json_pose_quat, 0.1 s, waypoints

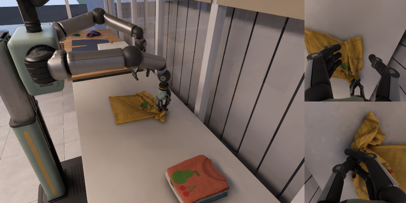R 661 -154 38, 2 -1 -100, -100 1 -2, 0, tips 0 8 140, 23 -15 138, 0 20 152, -23 -15 138. L 622 126 154, 1 0 -100, 100 1 1, 70, tips 0 45 145, 23 -43 146, 0 -43 147, -23 -43 147. Base. Camera 180 -1040 754, 34 76 -55, 91 -41 1
{"right": {"position": [0.661, -0.154, 0.038], "rotation": [0.004, -0.703, 0.711, -0.008], "gripper": 0.000, "thumb": [0.000, 0.008, 0.140], "index": [0.023, -0.015, 0.138], "middle": [0.000, 0.020, 0.152], "ring": [-0.023, -0.015, 0.138]}, "left": {"position": [0.622, 0.126, 0.154], "rotation": [0.001, 0.702, 0.712, 0.004], "gripper": 0.070, "thumb": [0.000, 0.045, 0.145], "index": [0.023, -0.043, 0.146], "middle": [0.000, -0.043, 0.147], "ring": [-0.023, -0.043, 0.147]}, "base": [0.000, 0.000, 0.000]}

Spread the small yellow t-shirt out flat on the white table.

{"right": {"position": [0.662, -0.147, 0.027], "rotation": [0.002, -0.704, 0.710, -0.005], "thumb": [0.000, 0.026, 0.124], "middle": [0.000, -0.016, 0.136], "ring": [-0.023, -0.013, 0.138]}, "left": {"position": [0.623, 0.124, 0.153], "rotation": [0.000, 0.702, 0.712, 0.004], "gripper": 0.069, "ring": [-0.023, -0.043, 0.146]}}
